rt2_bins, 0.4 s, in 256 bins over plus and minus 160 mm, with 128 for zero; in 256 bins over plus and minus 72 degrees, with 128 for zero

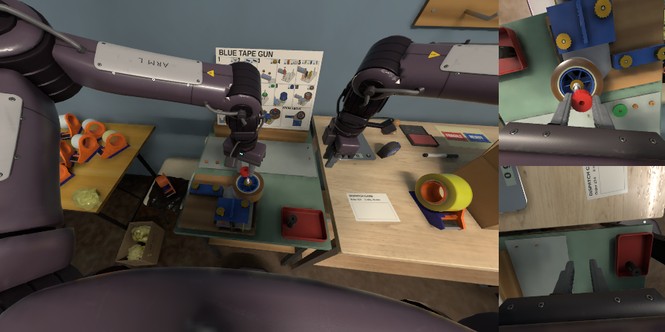R 483 -208 1033, 0 0 -100, -100 0 0, 25. L 441 50 1001, 0 0 -100, 31 95 0, 32. Base. Head 6 53. Camera 130 6 1437, 60 6 -80, 10 -100 0

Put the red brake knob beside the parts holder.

0 128 128 128 128 128 128 198 172 178 130 128 128 71 201 128 128 128 128 128
